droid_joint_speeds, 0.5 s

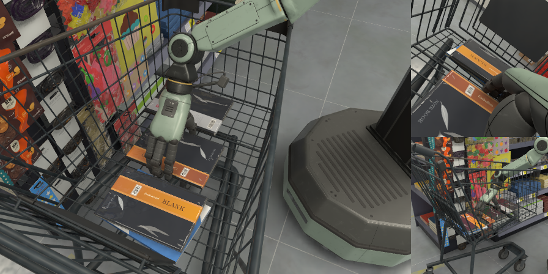R joints 21 39 21 44 -54 -90, 671 -88 513, -3 4 -100, 71 70 0, 115, tips 20 -20 143, 27 133 145, 6 135 144, -16 132 143. Torso joints 520. Camera 793 431 1227, -22 -59 -78, -94 35 0

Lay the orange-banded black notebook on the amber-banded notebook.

[0.00, 0.09, -0.22, 0.07, 0.09, -0.12, 0.00, -0.002, 0.000, 0.001, 0.000, -0.003, 0.002, 0.001, -0.002, 0.000, 0.000, 0.000, 0.000, 0.027]
